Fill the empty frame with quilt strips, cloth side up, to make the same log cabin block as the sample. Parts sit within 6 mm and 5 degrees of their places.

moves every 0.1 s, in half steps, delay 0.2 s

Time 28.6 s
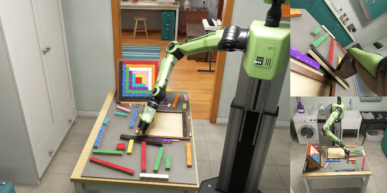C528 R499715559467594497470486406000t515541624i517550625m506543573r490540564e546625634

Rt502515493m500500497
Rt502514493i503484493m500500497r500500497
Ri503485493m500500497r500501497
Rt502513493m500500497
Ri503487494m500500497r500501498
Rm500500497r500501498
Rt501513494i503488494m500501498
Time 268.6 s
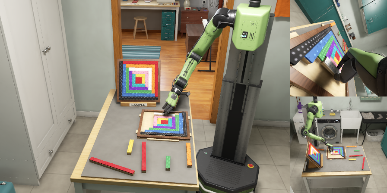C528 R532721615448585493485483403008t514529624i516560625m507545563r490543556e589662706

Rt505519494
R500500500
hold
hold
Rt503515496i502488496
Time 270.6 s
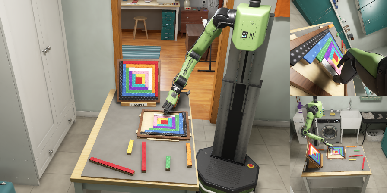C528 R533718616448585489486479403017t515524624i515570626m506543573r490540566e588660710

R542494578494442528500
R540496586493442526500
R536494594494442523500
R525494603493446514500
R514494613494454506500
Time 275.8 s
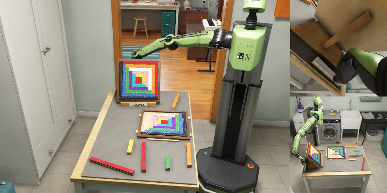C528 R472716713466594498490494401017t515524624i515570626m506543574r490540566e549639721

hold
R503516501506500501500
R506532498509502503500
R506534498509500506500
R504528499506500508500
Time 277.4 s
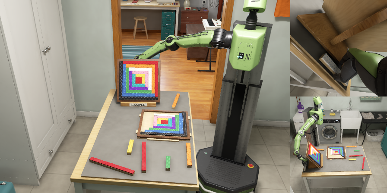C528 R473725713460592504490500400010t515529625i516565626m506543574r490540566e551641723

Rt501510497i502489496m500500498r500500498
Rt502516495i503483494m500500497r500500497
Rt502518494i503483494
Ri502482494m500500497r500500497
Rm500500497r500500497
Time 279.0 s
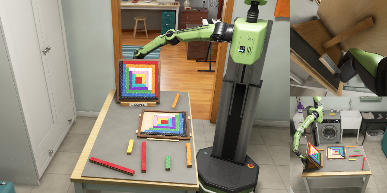C528 R473712713461592504491500400007t515531624i515562626m506544564r490542557e551629723

hold
hold
hold
R499498498
hold
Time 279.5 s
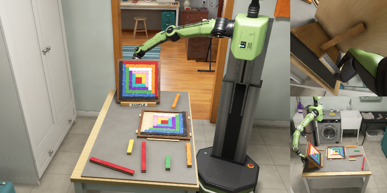C528 R474708713460592504490500400007t515531624i515562626m506545563r490543556e551624723

R497498499504494507500
R491500501513484516500
R487502502523474523500
R482502502530464531500
R479500504535460535500
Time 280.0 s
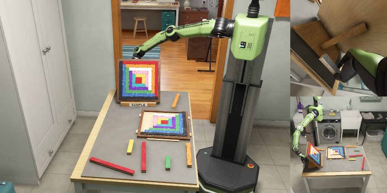C528 R472708713455589505496504400007t515531624i515562626m506545563r490543556e551624723

R479500504538458535500
R482502505538458532500
R482502505538460532500
R483502507540460531500
R487502509541460530500
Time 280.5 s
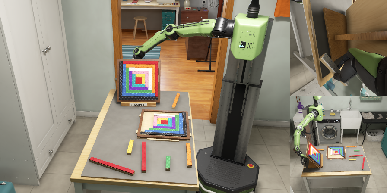C528 R466708715428568509526539412007t515531624i515562626m506545563r490543556e550621722

R488500510543462529500
R490500514545464528500
R491502515548464526500
R493502519550464525500
R494500520550466522500t500517495
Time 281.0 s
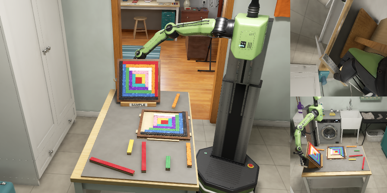C528 R461707717410543501536577448007t515531624i515562626m506545563r490543556e549619723

R499498524552470521500
R503498527554472520500
R510498529556474520500
R517498532558480519500
R526498536560486518500t502518494
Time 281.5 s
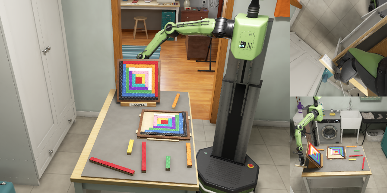C528 R460707723404526488526597502007t514531624i515562626m506545563r490543556e549617723

R539496534559492516500
R553494532554500517500
R569492524547508517500
R586494515539514515500
R600494496524518515500
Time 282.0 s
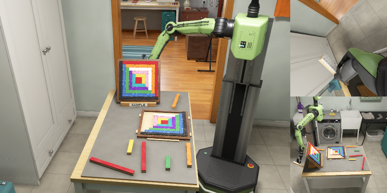C528 R468706732402517488508583555007t514531624i515562626m506545563r490543556e551617726

R612492477510522515500
R614490458493522514500
R612488441477524515500
R602490437463528517500
R590492436453530519500t503517495
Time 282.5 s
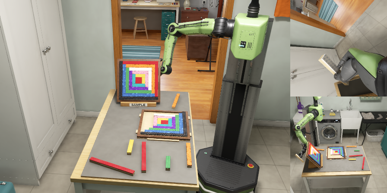C528 R497704729400506507509573568007t514531624i515562626m506545563r490543556e556620731

R576496440447534521500
R563498446446534519500
R555500449447534521500
R549500451448536520500
R546502453450536519500
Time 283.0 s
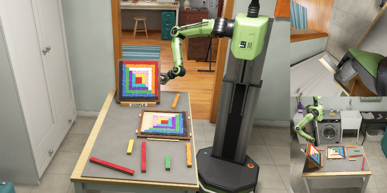C528 R521703714406499535509596528007t515531624i515562626m506545563r490543556e562628735

R541502454450538519500
R538502453452538518500
R537502454452538518500
R533502456454540518500
R531502456454542518500
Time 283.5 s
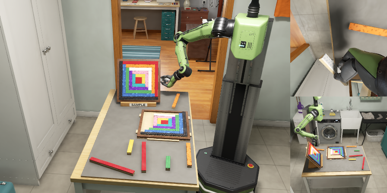C528 R534703701425508565493598479007t515531624i515562626m506545563r490543556e568639735

R528502452454542518500
R526502452456544517500
R525504450458544516500
R522504450457544514500
R518502447458546516500
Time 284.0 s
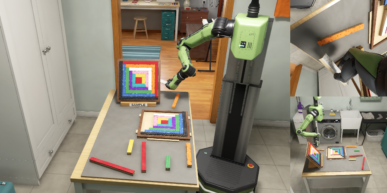C528 R543705689452531582463577449007t515531624i515562626m506545563r490543556e574650731

R515502442459548515500
R510504438458548513500
R504506437458548513500
R496506433462548511500
R488508427463550510500
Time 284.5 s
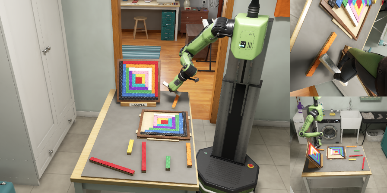C528 R549707674483560578429548448007t515531624i515562626m506545563r490543556e578662722

R472512421466554510500
R457516416471556510500
R433516417478556507500
R410516423488552503500
R395512435497544499500
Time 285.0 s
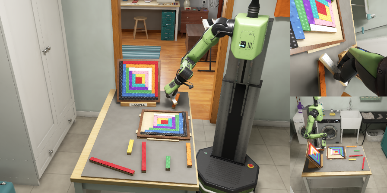C528 R544711652510583555406526478007t515531624i515562626m506545563r490543556e578672703

R388506454504536495500
R388502471503530493500
R389500480499524496500
R396500487495518496500
R406502492492516498500
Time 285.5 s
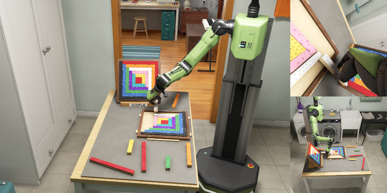C528 R520714636531584544405528514007t515531624i515562626m506545563r490543556e566668672

R430502496490512499500
R454502499493506500500
R475500502496502501500
hold
hold
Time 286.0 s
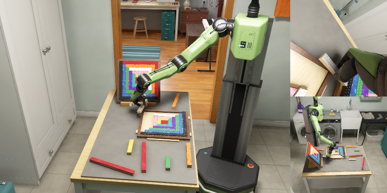C528 R495715633542585533410534528007t515531624i515562626m506545563r490543556e555654656

hold
hold
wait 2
R499500503
hold
hold
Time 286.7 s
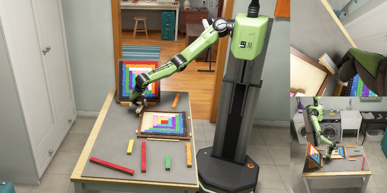C528 R494714633542585532410533528007t515531624i515562626m506545563r490543556e555653656

hold
B500500503
B498500514
B495500532
R502498496 B493500547
B492500553
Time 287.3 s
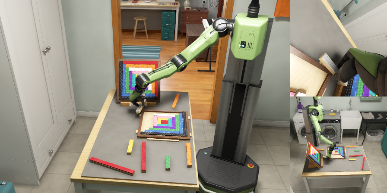C528 R495715631541585533410533527007t515531624i515562626m506545563r490543556e555653654

R503498498 B493500550
B495500537
B498500518
hold
R497500502
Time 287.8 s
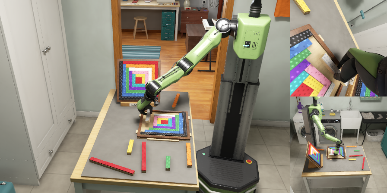C528 R506714606535585539406533512007t515531624i515562626m506545563r490543556e561653639

R498500501
hold
hold
R502492499502500496500
R501486497502498492500
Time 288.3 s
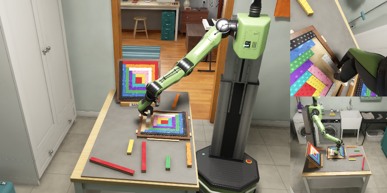C528 R507715604535585540406533510007t515531624i515562626m506545563r490543556e562653638

R501486497502498492500
R502490499503498493500
hold
R500496500
R500498500
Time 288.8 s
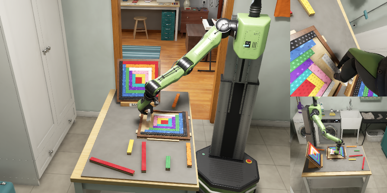C528 R507712604539582542408538510007t515531624i515562626m506545563r490543556e561650636

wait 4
R502500499
hold
hold
hold
R500502500
R500512500e499508498
R500518500e499518498
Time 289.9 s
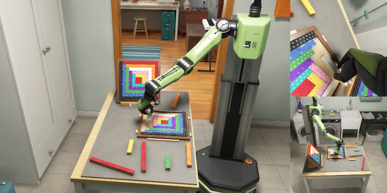C528 R507712604539582542408539510007t515531624i515562626m506545563r490543556e561650635

R500514500e499516498
Re499504498
hold
R502498499
hold
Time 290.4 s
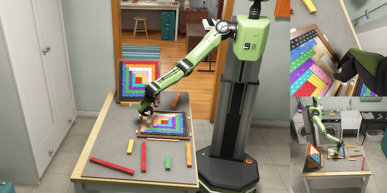C528 R507715604539582542408539510007t515531624i515562626m506545563r490543556e561653635

hold
R503510501496504512500
R504520502491506523500
R505530504493504514500
R504532499497502499500
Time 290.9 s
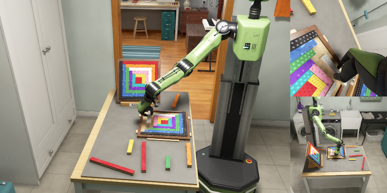C528 R507715604536584540407535510007t515531624i515562626m506545563r490543556e561655637

R508522494
R513508491501500497500
R513502491501500497500
R509500492
R504500488499500496500t501519494
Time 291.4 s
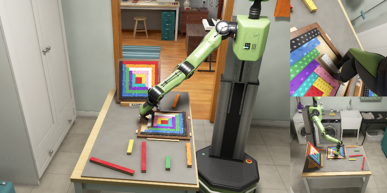C528 R509722603533587537406532511007t515531624i515562626m506545563r490543556e563658639

R503504486500500493500t501505498i502490496
Rt501498501i501495499m500500502r500500501
R504504495t501496501i500496499m500499503r500499503
Rt501496502m500499504
hold
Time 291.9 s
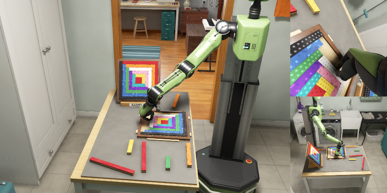C528 R509722601537586536407535511000t514543621i516556624m506545563r490543556e563655635

Rm500500503r500499502
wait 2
Rm500500501r500500501
R506500498
R507500503501500502500
R507500507501500504500i501495498
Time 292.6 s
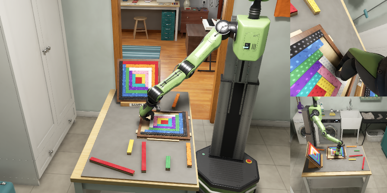C528 R509722601537586536407535511000t515539623i516557625m506544568r490541560e563656635

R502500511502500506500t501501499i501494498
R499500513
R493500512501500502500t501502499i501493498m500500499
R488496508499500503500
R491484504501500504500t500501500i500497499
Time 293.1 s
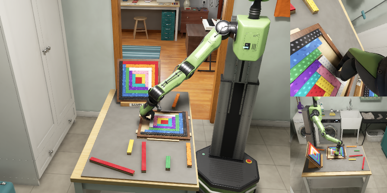C528 R509722603534587537406532511000t515539622i516556624m506544569r490541561e563658638

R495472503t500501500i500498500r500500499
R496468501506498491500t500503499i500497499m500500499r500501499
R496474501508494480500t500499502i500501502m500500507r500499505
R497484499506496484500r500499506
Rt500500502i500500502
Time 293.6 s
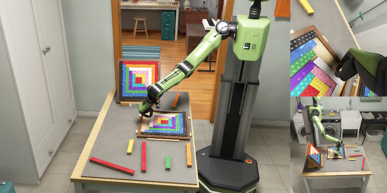C528 R507718604532587538405531511000t516539622i517552624m507544568r490541560e562656639

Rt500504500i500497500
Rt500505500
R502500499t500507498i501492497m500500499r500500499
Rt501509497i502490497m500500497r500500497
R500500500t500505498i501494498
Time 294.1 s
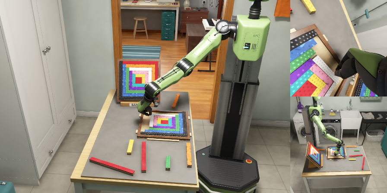C528 R507715604539582542408539510000t515540625i516553626m506544574r490540566e561652635

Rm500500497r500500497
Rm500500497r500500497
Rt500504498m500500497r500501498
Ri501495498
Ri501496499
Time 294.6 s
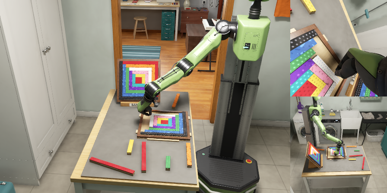C528 R507715604539582542408539510000t515540624i517551626m507544571r490540563e561652635

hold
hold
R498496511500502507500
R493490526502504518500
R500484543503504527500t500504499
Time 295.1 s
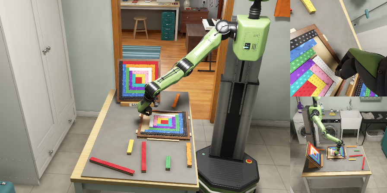C528 R507714604539582542408538511000t515540624i517551626m507544569r490541561e561652635

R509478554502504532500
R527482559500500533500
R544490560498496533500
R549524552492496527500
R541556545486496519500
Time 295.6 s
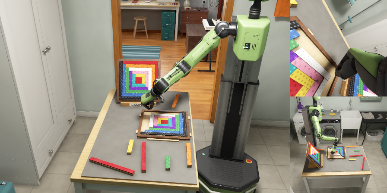C528 R509711617515590542401511513000t515540624i517551626m507544569r490541561e561663657

R526556528488496508500
R509538511492498503500
R502526499i501497499
R502522499497500499500t501504499
R500512493496500501500
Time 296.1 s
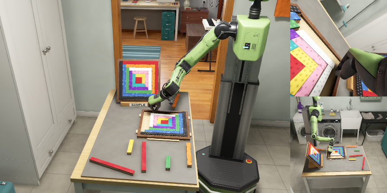C528 R516721625503594534400499509000t515540624i517551626m507544569r490541561e565669677

R498502487493502500500t500504498i500499499
R500498481t500504499m500500501
R500500481494500499500t500503499i500500499r500500501
R500500493t500506498i500498499m500500502
R499496503503500501500t501509497i501495498m500500501
